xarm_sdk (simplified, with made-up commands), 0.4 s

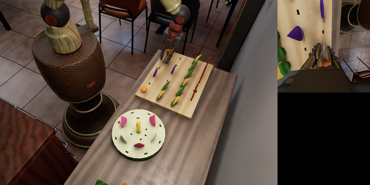R 414 380 875, -15 -6 -99, -93 -35 16, 23. Base. Camera 935 -266 1640, -46 39 -80, 66 75 -1
arm.set_servo_cartesian([414.4, 380.2, 875.2, 170.9, -0.1, -69.5])
arm.set_gripper_position(147)
base.move(0.0, 0.0, 0.0)

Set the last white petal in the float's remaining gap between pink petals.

arm.set_servo_cartesian([414.6, 380.4, 875.0, 170.9, -0.1, -69.5])
arm.set_gripper_position(63)
base.move(0.1, 0.1, 0.0)
